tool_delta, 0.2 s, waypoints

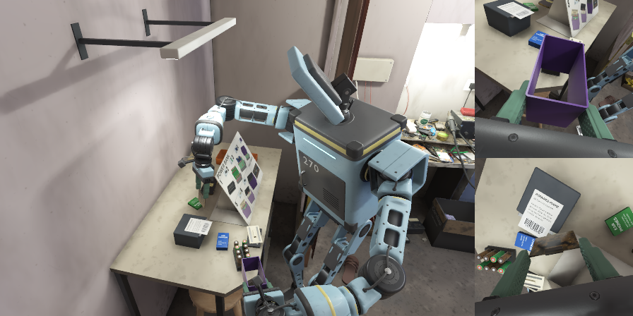R -152 752 900, -9 99 -14, -49 8 87, 68. L 53 831 526, -17 50 85, 98 1 18, 59. Base. Camera 973, 0 55 84, 100 1 0

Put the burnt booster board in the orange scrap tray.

R489550487502504492491 L501500500500500500491 B500500500
